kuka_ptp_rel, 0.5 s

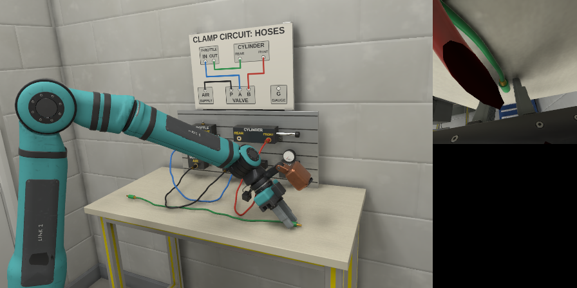R joints 19 7 113 -47 44 83, 681 -339 16, 19 -60 -77, 95 30 0, 26. Camera -77 -859 500, 66 71 -25, 72 -69 -7

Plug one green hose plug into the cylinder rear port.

PTP_REL {A1 -0.01, A2 0.02, A3 -0.11, A4 0.08, A5 0.12, A6 -0.10}
GRIP(0.4)
